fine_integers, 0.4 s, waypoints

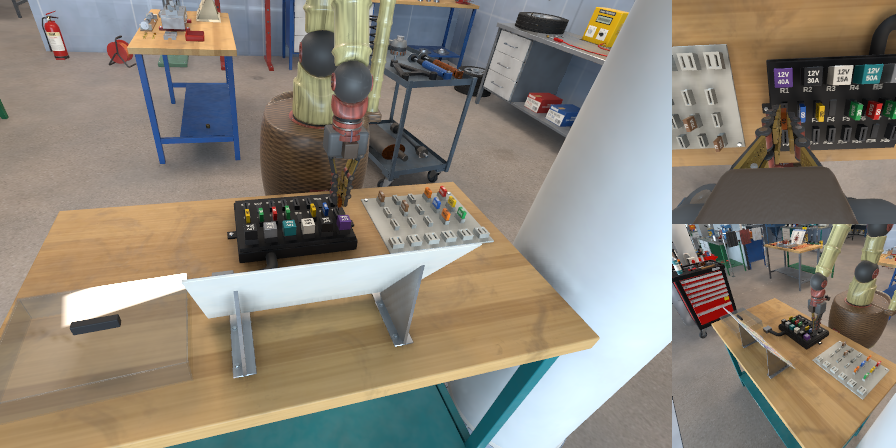R 419 22 96, 1 0 -100, 13 -99 0, 8. Camera 1174 -133 606, -77 16 -61, 13 99 9
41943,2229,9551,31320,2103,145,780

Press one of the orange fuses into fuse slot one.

41985,2183,8835,31330,2097,138,0
